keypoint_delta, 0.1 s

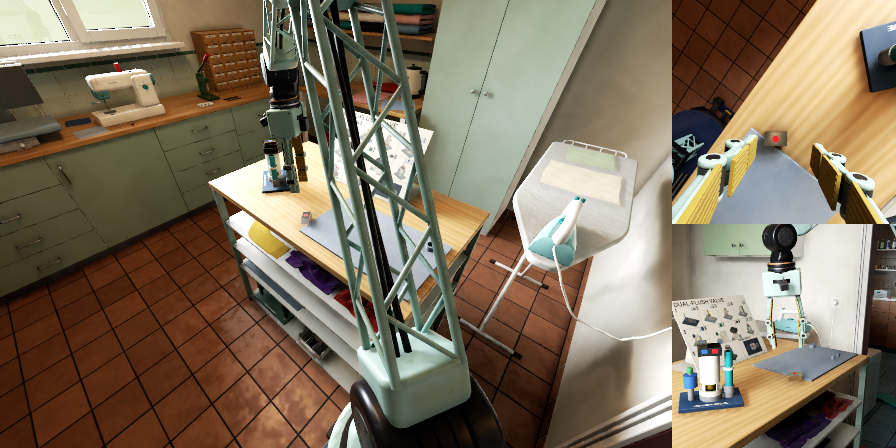R -129 489 829, 9 99 -11, 21 9 97, 77. Camera 642, 0 64 77, 100 0 0

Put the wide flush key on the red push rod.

R507540483516497496497500498
